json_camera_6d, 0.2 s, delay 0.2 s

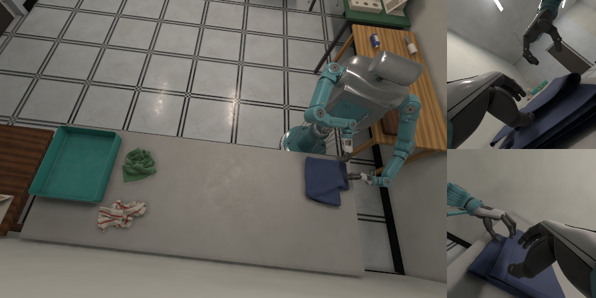R 803 54 1398, 8 69 72, -18 72 -67, 49, tips 15 15 124, 22 79 125, 4 79 125. L 830 191 1409, -82 15 55, 56 37 74, 40, tips 15 -19 124, 21 -74 125, 4 -75 125. Base. Camera 2195, 6 -38 -92
{"right": {"position": [0.803, 0.054, 1.398], "rotation": [0.979, 0.078, -0.187, -0.185, 0.722, -0.667], "gripper": 0.049, "thumb": [0.015, 0.015, 0.124], "index": [0.022, 0.079, 0.125], "middle": [0.004, 0.079, 0.125]}, "left": {"position": [0.830, 0.191, 1.409], "rotation": [0.095, -0.917, 0.387, 0.564, 0.370, 0.739], "gripper": 0.040, "thumb": [0.015, -0.019, 0.124], "index": [0.021, -0.074, 0.125], "middle": [0.004, -0.075, 0.125]}, "base": [0.000, 0.000, 0.000]}

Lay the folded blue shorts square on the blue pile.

{"right": {"position": [0.803, 0.054, 1.398], "rotation": [0.979, 0.078, -0.187, -0.185, 0.722, -0.667], "gripper": 0.049, "thumb": [0.015, 0.015, 0.124], "index": [0.022, 0.079, 0.125], "middle": [0.004, 0.079, 0.125]}, "left": {"position": [0.829, 0.194, 1.413], "rotation": [0.095, -0.917, 0.387, 0.564, 0.370, 0.739], "gripper": 0.040, "thumb": [0.015, -0.019, 0.124], "index": [0.021, -0.074, 0.125], "middle": [0.004, -0.075, 0.125]}, "base": [0.000, 0.000, 0.000]}
